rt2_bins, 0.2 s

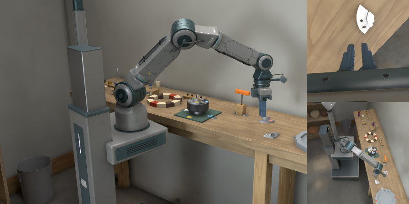R 450 -421 98, 0 -7 -100, -59 -80 5, 13. Base. Camera -892 -1448 720, 57 76 -32, 79 -61 -4

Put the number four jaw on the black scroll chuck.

0 131 102 114 139 131 141 224 128 128 128
